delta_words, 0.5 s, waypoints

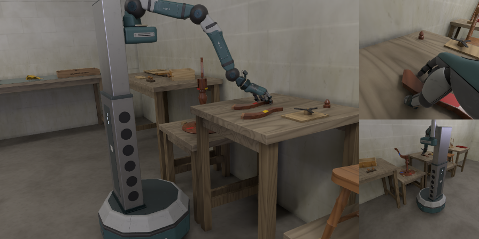R 445 340 1547, 42 82 40, 68 0 -73, 38, tips 16 10 124, 15 83 125, 6 44 74. Base. Camera 1154, -2 26 97, 100 6 0

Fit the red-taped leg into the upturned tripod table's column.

R down 1 tipaway 0 close 10t499506500i500493500m500500500 B500500500
